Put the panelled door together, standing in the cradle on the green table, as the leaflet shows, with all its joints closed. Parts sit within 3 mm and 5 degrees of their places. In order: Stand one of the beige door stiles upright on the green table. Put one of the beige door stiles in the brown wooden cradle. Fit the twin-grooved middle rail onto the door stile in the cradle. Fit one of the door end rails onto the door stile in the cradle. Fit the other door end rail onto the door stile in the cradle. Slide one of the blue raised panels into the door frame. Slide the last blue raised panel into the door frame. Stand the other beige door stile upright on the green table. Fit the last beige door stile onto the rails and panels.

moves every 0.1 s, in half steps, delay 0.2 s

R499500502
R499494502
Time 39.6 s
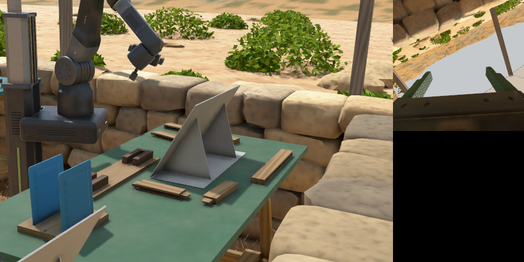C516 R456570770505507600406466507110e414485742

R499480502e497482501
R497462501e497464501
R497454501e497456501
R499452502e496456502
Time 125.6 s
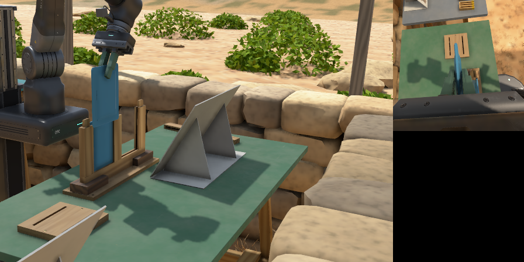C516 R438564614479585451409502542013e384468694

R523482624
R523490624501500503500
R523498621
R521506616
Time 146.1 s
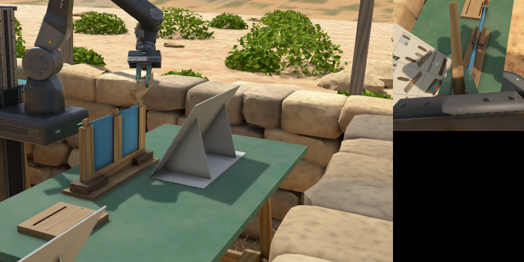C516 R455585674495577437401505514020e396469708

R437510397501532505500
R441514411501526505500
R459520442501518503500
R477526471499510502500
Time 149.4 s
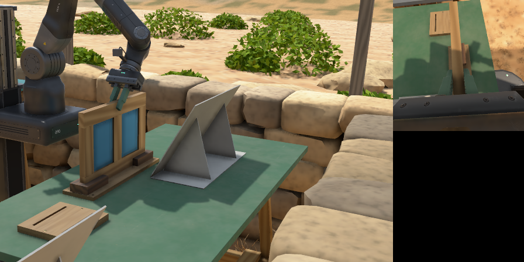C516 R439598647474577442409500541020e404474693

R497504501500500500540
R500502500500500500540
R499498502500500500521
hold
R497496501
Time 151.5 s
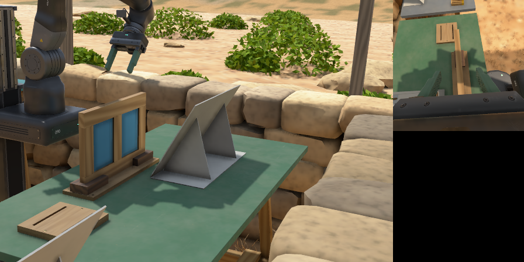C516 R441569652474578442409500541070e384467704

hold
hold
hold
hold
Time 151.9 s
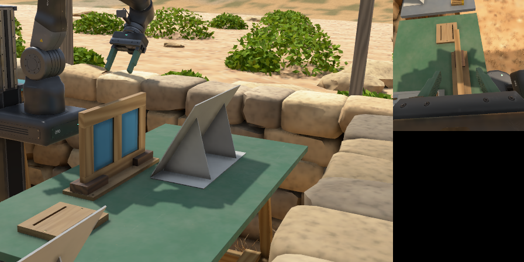C516 R441569652474578442409500541070e384467704

hold
hold
hold
hold
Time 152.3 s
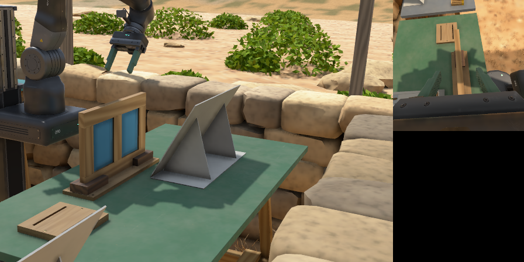C516 R441569652474578442409500541070e384467704

done
